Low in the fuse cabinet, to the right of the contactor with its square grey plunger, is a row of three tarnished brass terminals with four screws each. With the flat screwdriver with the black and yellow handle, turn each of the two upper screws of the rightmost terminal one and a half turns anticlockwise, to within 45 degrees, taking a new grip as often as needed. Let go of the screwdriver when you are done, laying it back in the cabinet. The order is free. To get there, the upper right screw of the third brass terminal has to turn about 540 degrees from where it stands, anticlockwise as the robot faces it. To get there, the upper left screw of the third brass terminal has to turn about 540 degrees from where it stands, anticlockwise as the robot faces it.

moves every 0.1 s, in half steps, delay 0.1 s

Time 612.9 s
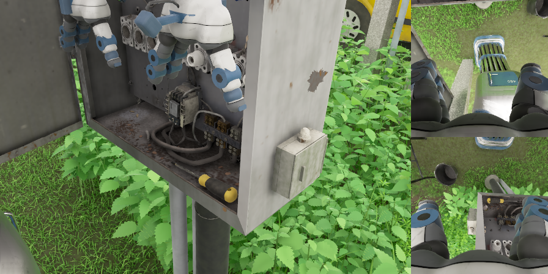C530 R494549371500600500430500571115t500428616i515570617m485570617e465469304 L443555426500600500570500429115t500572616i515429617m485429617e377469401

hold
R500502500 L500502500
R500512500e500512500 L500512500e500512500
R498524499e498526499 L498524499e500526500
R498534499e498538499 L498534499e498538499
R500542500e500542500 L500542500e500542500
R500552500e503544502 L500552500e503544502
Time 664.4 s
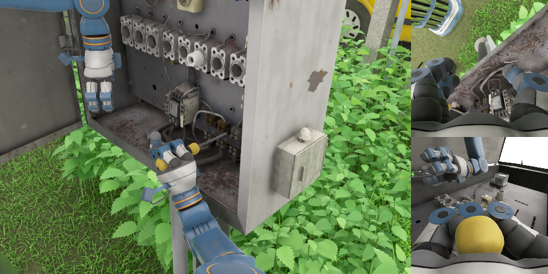C530 R475600418460421546553439442000t500480619i516484573m484485579e504607325 L438591454500600500495500600066t500545616i516456617m485457617e366532427

R500500500
R501502498
R500498500
R498496503e500490507
R499498502e500492507
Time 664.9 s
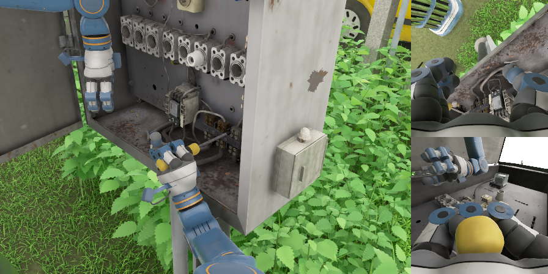C530 R475600418460421546553439442000t500480619i516484573m484485579e504607325 L438591454500600500495500600066t500545616i516456617m485457617e366532427

R502502497
R504502498
R501498503
R500496504
hold
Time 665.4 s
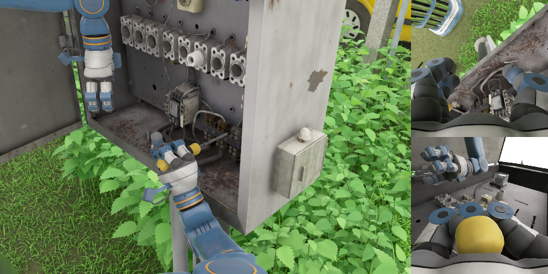C530 R475601418460421546553439442000t500480619i516484573m484485579e504606326 L438591453500600500495500600066t500545616i516456617m485457617e366532427

R500498500
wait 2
R498504503490500489500m499540449
R496508507481500478500
R493510507476498475500
R493510507474498474500
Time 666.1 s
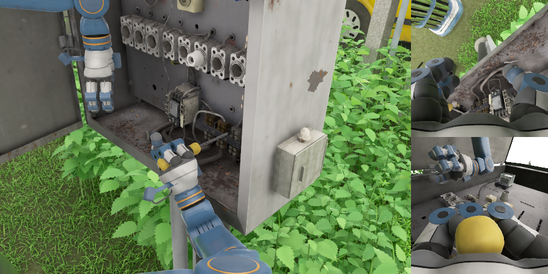C530 R475601419455428552548431446000t500480619i516484573m484485579e506602324 L438591453500600500495500600066t500545616i516456617m485457617e366532427

R493512507474500471500
R495512508472500470500m499540449
R493514507470498469500
R493514507468500468500
R495516508467500467500m499540449
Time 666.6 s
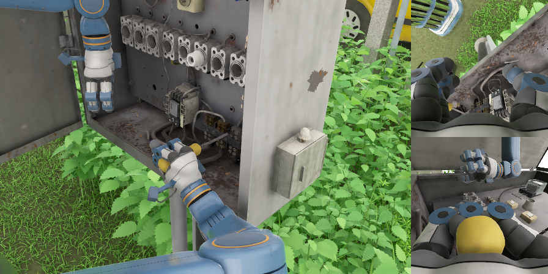C530 R474604421442451565532413463000t500480619i516485573m485485579e508587321 L439591453500600500495500600066t500545616i516456617m485457617e366532427

R496516507465500466500
R496516507465500466500
R497518505465500466500
R498520503460500462500
R499522502456500457500
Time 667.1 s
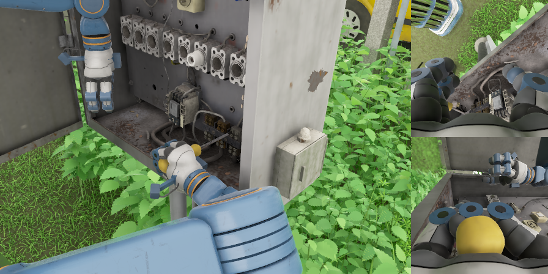C530 R473609422433488573506401489000t500480619i516484573m485485579e506569319 L438591453500600500495500600066t500545616i516456617m485457617e366532427

R502522501456500457500
R503522499456500457500
R505520496456500457500m500540449
R506520494456500457500
R509518494456500457500
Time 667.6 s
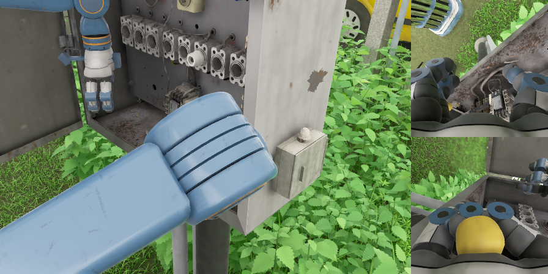C530 R473614421436532570475405521000t500480619i516484573m485485579e496547324 L438591453500600500495500600066t500545616i516456617m485457617e366532427

R510518492458500458500
R511516490460500459500
R512514489460500459500
R515510488458500458500e412454555
R515510488458500458500e411464557
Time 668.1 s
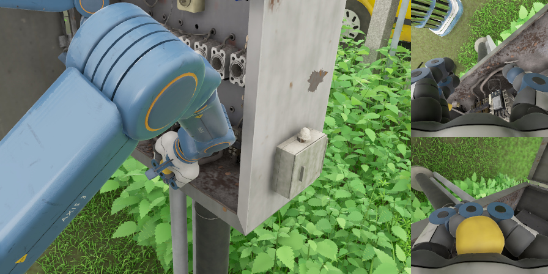C530 R476620418458577548443437553000t500480619i516484573m484485579e479531334 L438591453500600500495500600066t500545616i516456617m485457617e366532427

R516506486460500459500e416476555
R517506485461500461500
R517504485461500461500
R516500486460500459500
R517498485460500459500
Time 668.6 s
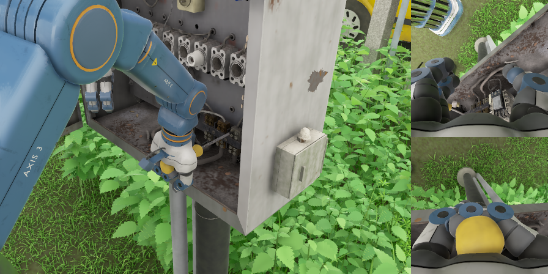C530 R480622414490598515429482568000t500480619i516484573m484485579e458525348 L438591453500600500495500600066t500545616i516456617m485457617e366532427

R517496485461500461500
R517494485461500461500
R516492486460500459500
R516490486460500459500
R515488488461500461500e437546550
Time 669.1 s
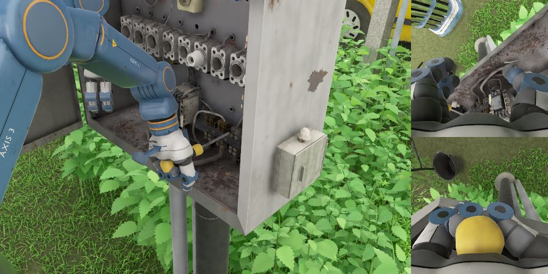C530 R484621410525595479432532565000t500480619i516484573m484485579e441531362 L438591453500600500495500600066t500545616i516456617m485457617e366532427

R513488492468498465500e445544541
R509488494475498472500e462536530
R507492497486500484500e479522517
hold
hold
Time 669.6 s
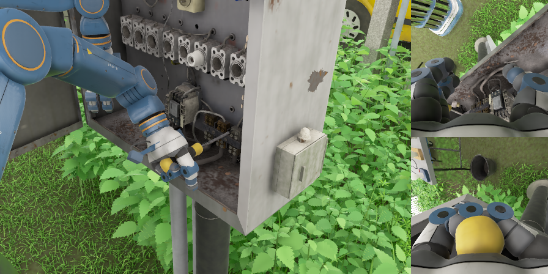C530 R486619408547578458444563553000t500480619i516484573m484485579e430540371 L438591454500600500495500600066t500545616i516456617m485457617e366532427

hold
R493500496505498503500
R485502493512500510500
R478508498527500525500
R477510509545498541500
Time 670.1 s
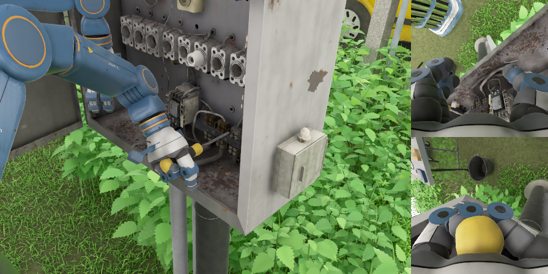C530 R485619407543581460441559555000t500480619i516484573m484485579e430537369 L439592454500600500495500600066t500545616i516456617m485457617e366532427

R476512523562500559500
R473510530573500571500
R470498531575500572500
R472490529570500569500e631498404
R475484527567500565500e629524412
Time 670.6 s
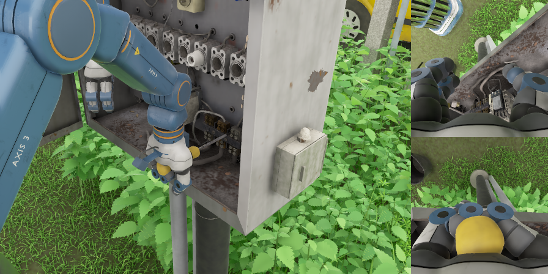C530 R479622412498600506428494569000t500480619i516484573m484485579e457524347 L439591454500600500495500600066t500545616i516456617m485457617e366532427

R479478525566500564500e629546414
R483472520567500565500e628572421
R484468518571500567500
R485462516573500571500
R492456512577500576500
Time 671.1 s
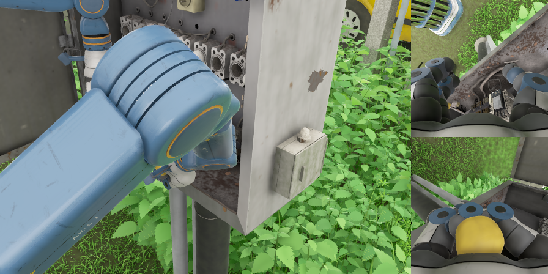C530 R472617419443553563461415536000t500480619i516484572m484485579e490539326 L438591453500600500495500600066t500545616i516456617m485457617e366532427

R501450506582502579500
R507448497584502580500i498538456
R511452490582502579500e521694511 Le500500500
R516462486573502571500
R517472485562502559500
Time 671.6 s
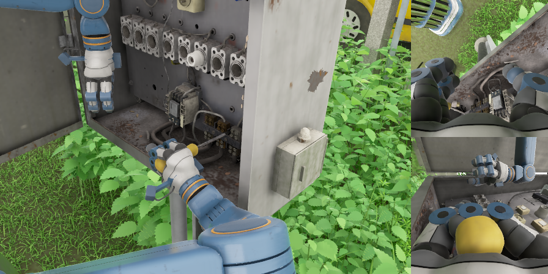C530 R471605420437465569523406473000t500480619i516484572m484485579e508586320 L439591453500600500495500600066t500545616i516456617m485457617e366532427

R514482485549502546500
R510488488535500534500
R506494494519500519500
R503498499
R501496503
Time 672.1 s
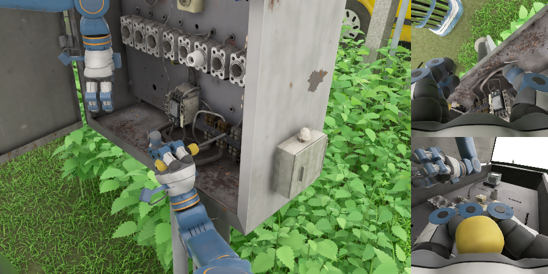C530 R475600417466415541557447438000t500480619i516484572m484485579e503611327 L438591454500600500495500600066t500545616i516456617m485457617e366532427

hold
R500500500
R501502498
R500498500
R498494503
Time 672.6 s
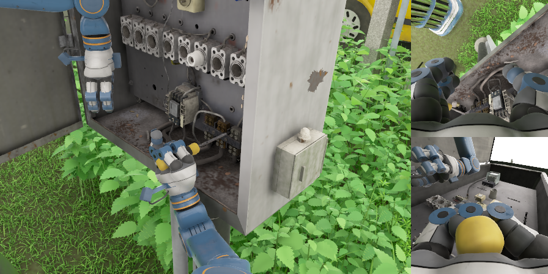C530 R476600417466415540557447437000t500480619i516484572m484485579e503611327 L438591454500600500495500600066t500545616i516456617m485457617e366532427

R499498502
R502504497
R504504498
R502498501
R501496503
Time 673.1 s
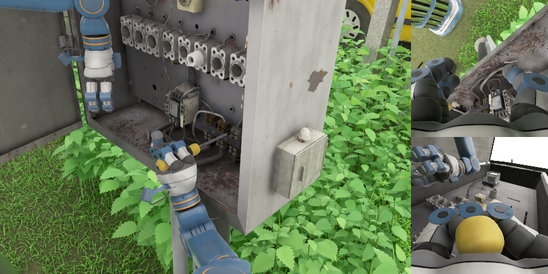C530 R476600417466415540558447437000t500480619i516484572m484485579e503611327 L438591454500600500495500600066t500545616i516456617m485457617e366532427

R502496504
R502498504
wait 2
R501500498
R499500494
R496498495
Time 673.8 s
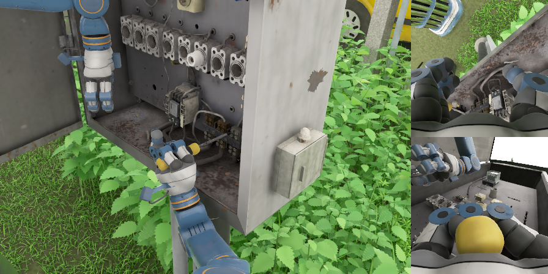C530 R476600418467415541557447437000t500480619i516484572m484485579e503611327 L438591453500600500495500600066t500545616i516456617m485457617e366532427

R496496500
R496496502
R498496503
R502500501
hold
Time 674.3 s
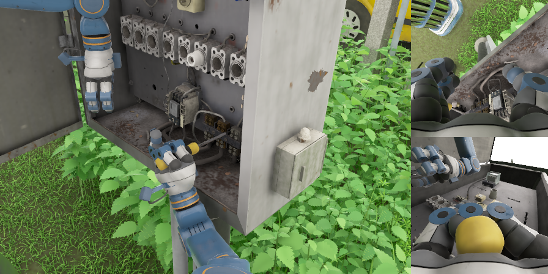C530 R475599418466415540557447437000t500480619i516484572m484485579e503611327 L438591454500600500495500600066t500545616i516456617m485457617e366532427

R500498500m500540449
R497496501
R500498500
R504502498
hold
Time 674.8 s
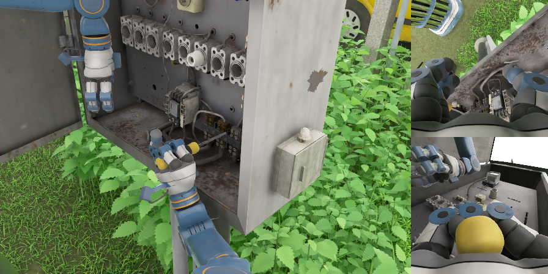C530 R476599418466415540557447437000t500480619i516484572m484485579e503611327 L438591454500600500495500600066t500545616i516456617m485457617e366532427

R502498501
R501498503
R502498504
hold
hold
hold
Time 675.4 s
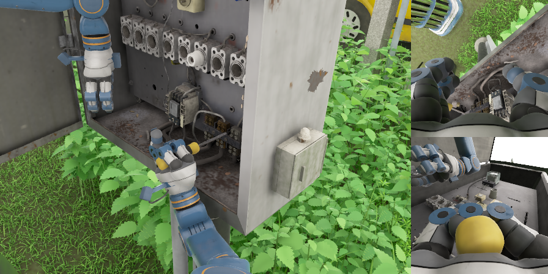C530 R476599418467415541558447437000t500480619i516484572m484485579e503611327 L438591453500600500495500600066t500545616i516456617m485457617e366532427

R500500500
R498500496
hold
R497498498
R497496501
hold
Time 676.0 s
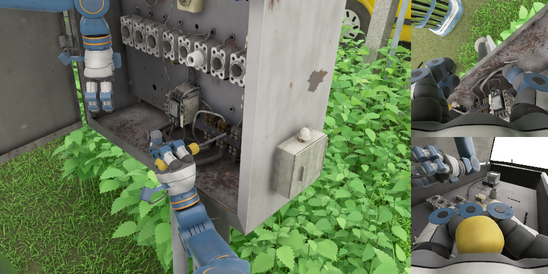C530 R475600417466415541557447437000t500480619i516484572m484485579e503611327 L438591454500600500495500600066t500545616i516456617m485457617e366532427

R500500500
R501502498
R500498500
R498494503
R500498500
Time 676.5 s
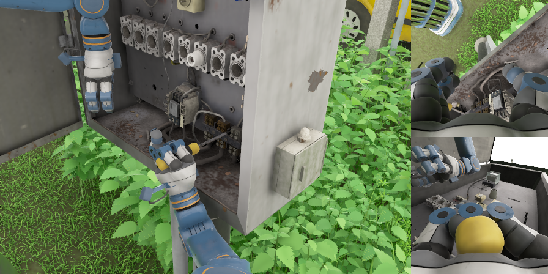C530 R476600418466415540557447437000t500480619i516484572m484485579e503611327 L438591454500600500495500600066t500545616i516456617m485457617e366532427

R502504497i497538456
R503502499
hold
R501496503i497538456
hold
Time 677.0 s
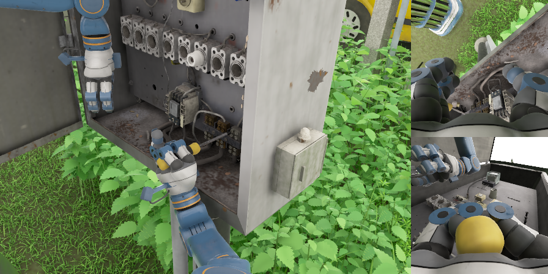C530 R476600418466415541557447437000t500480619i517484572m484485579e503611327 L438591454500600500495500600066t500545616i516456617m485457617e366532427

hold
R499498502
hold
R500498500
R500498500499498497500
R498502503492498490500
R494508506484500480500i498538456
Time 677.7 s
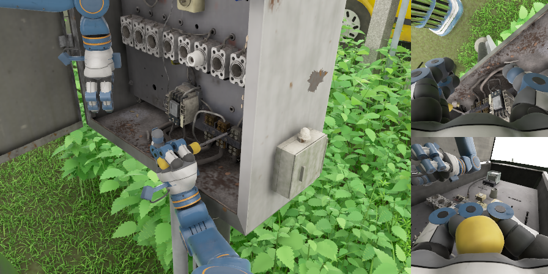C530 R476600418466416542557446438000t500480619i516484572m484485579e503611327 L438591454500600500495500600066t500545616i516456617m485457617e366532427

R492510509475500472500
R491512511467498467500e520426480
R492514509465498463500e517414480
R492518509465500463500i498538456e511412486
R495518508465500463500
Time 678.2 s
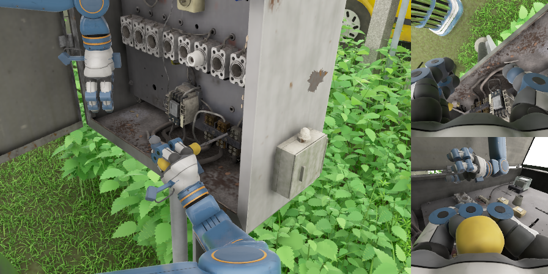C530 R474603420446443561538418457000t500480619i516484572m484485579e507596322 L438591453500600500495500600066t500545616i516456617m485457617e366532427

R496518507463500462500
R496520507463500462500
R497520505463498462500
R498520503463500462500
R501520503462500463500
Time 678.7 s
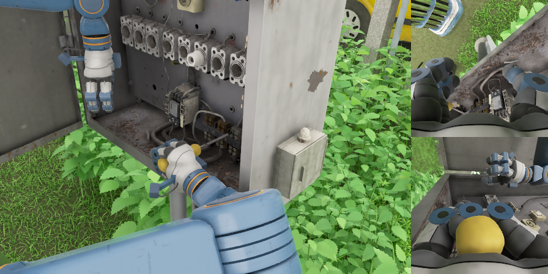C530 R472608422434482573510402485000t500480619i516484572m484485579e507572320 L438591453500600500495500600066t500545616i516456617m485457617e366531427

R503520499463498464500
R504518498465500463500
R504518498463500462500
R505520496463500462500
R506518494463500462500
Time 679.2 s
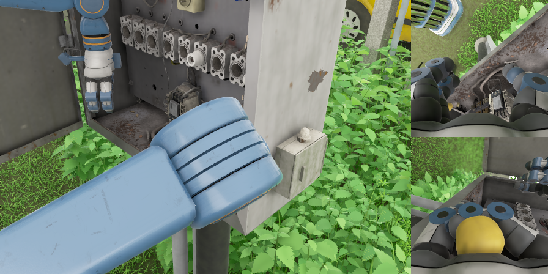C530 R473614421436529571478404519000t500480619i516484572m484485579e499550323 L438591454500600500495500600066t500545616i516456617m485457617e366531427

R509516494462500463500
R510514492462500463500
R511514490463498462500
R512514489463498462500
R512512489465500463500e421462544
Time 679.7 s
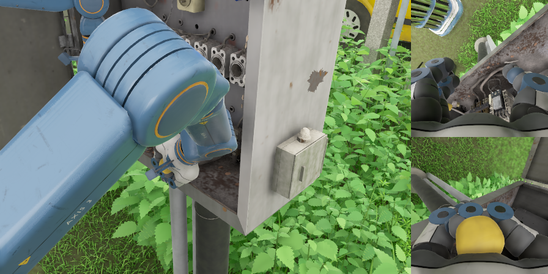C530 R475619419455573551447432550000t500480619i516484572m484485579e484533332 L438591453500600500495500600066t500545616i516456617m485457617e366531427

R514510490463500462500
R515508488463500462500
R516506486463500462500
R516504486463500462500
R516502486463500462500
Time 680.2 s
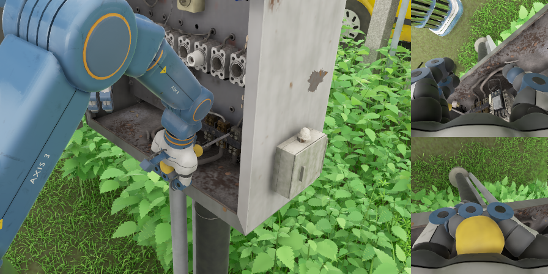C530 R478621416480595525432468566000t500480619i516484572m485485579e464525344 L438591453500600500495500600066t500545616i516456617m485457617e366532427

R516500486463498462500
R516498486463498462500
R516496486463500462500
R516494486463500462500
R516492486461498461500
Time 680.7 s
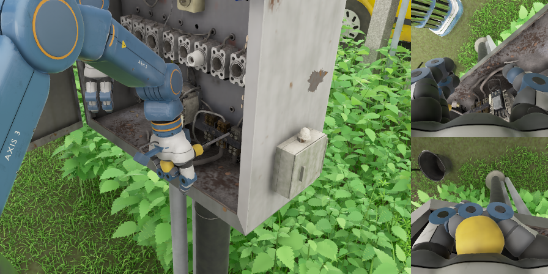C530 R483621411516598488430520568000t500480619i516484572m485485579e447527357 L438591453500600500495500600066t500545616i516456617m485457617e366532427

R516490486461498461500e433540552
R515490488465500463500
R510490492468500468500
R509490494476498475500
R507494497486498484500
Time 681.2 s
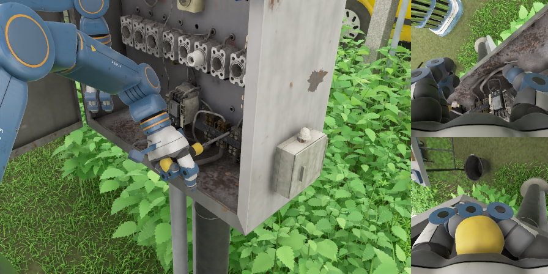C530 R486619408544580460442559555000t500480619i516484572m485485579e432537369 L438591454500600500495500600066t500545616i516456617m485457617e366532427

Rm500540449
hold
hold
R493500496505498503500
R485504493514498511500
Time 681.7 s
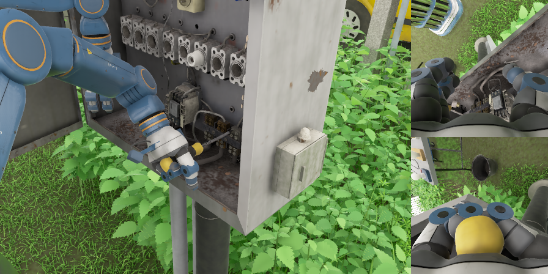C530 R486619407547577457444563553000t500480619i516484572m485485579e430540371 L438591453500600500495500600066t500545616i516456617m485457617e366532427

R478508498529500526500
R474512507543498540500
R474514521560498558500
R473512530573500571500e619450405
R472500529575500572500
